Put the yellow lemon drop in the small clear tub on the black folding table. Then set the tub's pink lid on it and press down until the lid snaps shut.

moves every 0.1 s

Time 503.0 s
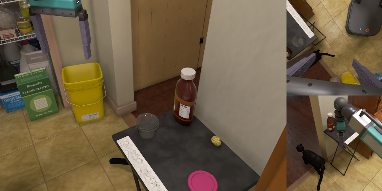C539 R441596418500600500403500526128e420534407

R500500500500500500460
R506502498500499500460
R515506493500497499460
R527510488500496498500
R536513485500495497460
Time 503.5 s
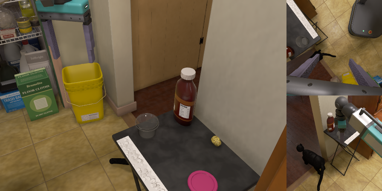C539 R448599415502600500402502522092e424536404

R543515483500495497460
R547517480499494497470
R548518480499494496500
R549518481500494496500
R549518482500493496500
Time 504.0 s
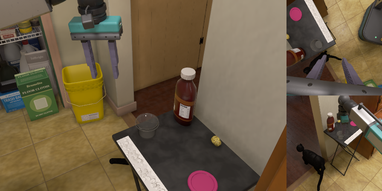C539 R473608404507600500401507511054e443543396

R550518482499493496500
R550518483499493495500
R550518484500493495500
R551518485500493496500
R551518486500493496500
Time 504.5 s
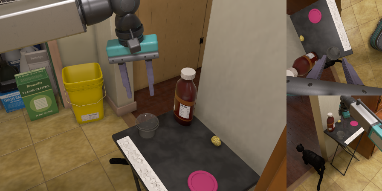C539 R499618395513599501401513498054e464551389

R551517488500493496500
R551518489499493496500
R552518491499493496500
R552518492500493496500
R552517494500494496500
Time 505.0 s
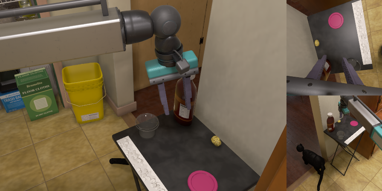C539 R526627389519598502403519485054e486559383

R552517495500494496500
R551520496500494496500
R550523496500495496500
R542527497500496497500
R532530498500497498500
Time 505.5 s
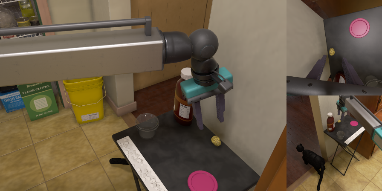C539 R551640386523597504406524476054e508570380

R519528498500498498500
R509524499
R503515500
R501507500
hold
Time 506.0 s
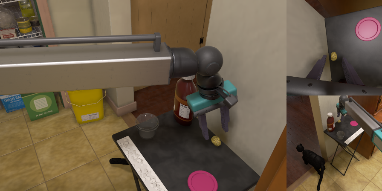C539 R555649386525597504407525475054e513580379

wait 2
R500501501500499500490
R502508502500496499500
R504516503500493499500
R506522504500492498500
R506523504500493498500
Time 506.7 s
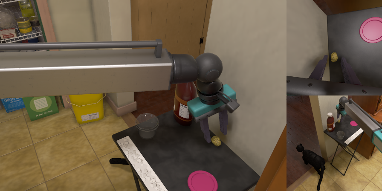C539 R556654387526596506409527467044e513585379

R504519502500495499500
R503511501
R502505501
hold
hold
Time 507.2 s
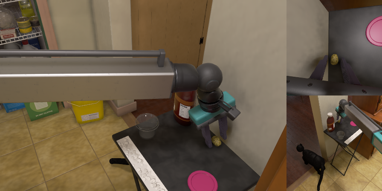C539 R558660387527596507411527463044e514590379

hold
R500500500500500500477
hold
hold
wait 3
R500495500500500500496
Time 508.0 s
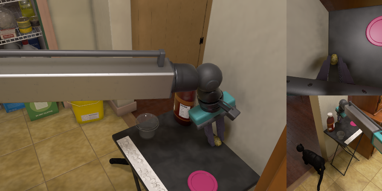C539 R558660387527596507411527463024e514590379

R500486500
R498474500499500501500
R494463499499500503500
R484459498499500504500
R470461495499500505500
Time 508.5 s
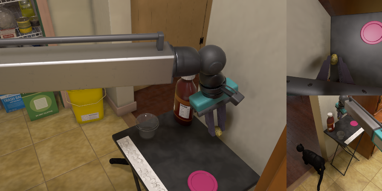C539 R555646387523597506410524463024e514577379

R457471495498500506500
R447484495498500506500
R442496499498500506500
R441500504498500507500
R443500513498500507500
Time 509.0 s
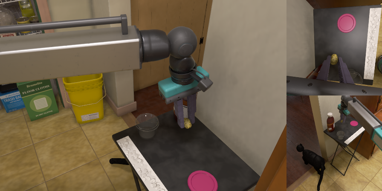C539 R528638387514599504408514463024e493569380

R446500521498500507500
R451501524498500506500
R458503523498500506500
R468506518499500506500
R479509513499500505500
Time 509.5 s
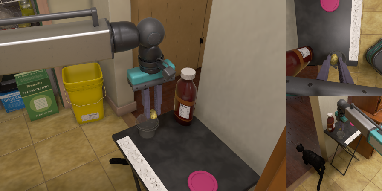C539 R504639398503600500407503462024e478569391

R489509507500500503500
R495505503500500502500
hold
hold
R500506500
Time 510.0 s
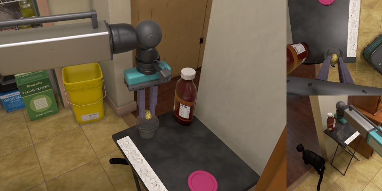C539 R501641400500600500407500462024e477571393

R500513500
R500520500
R500524500
R500524500
R500521500
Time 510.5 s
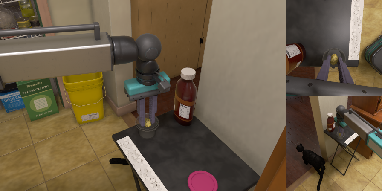C539 R501652400500600500407500462024e477580393

R500515500
R500510500
hold
R500501500
hold
hold
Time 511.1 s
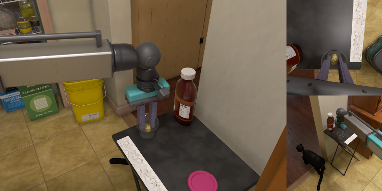C539 R501656400500600500407500462024e477584393

R500499500500500500510
R500499500500500500505
hold
hold
hold
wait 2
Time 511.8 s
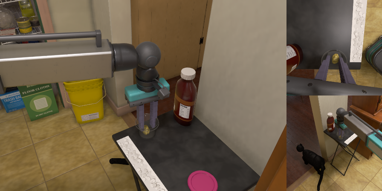C539 R501656400500600500407500462029e477584393

hold
R500494500
R500487500
R500479500
R501475499
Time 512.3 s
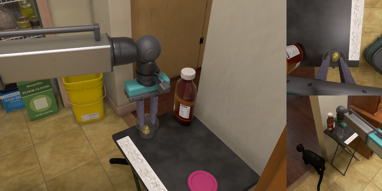C539 R501650400500600500407500462029e477580393

R506474493
R512477485
R522484474
R530491464
R534496458
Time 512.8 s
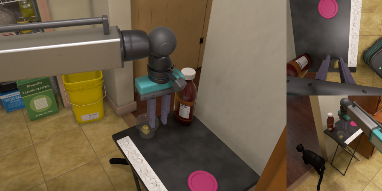C539 R511641387500600500407500462029e485571384

R535499457
R535500458
R535500458
R535500458
R535501458
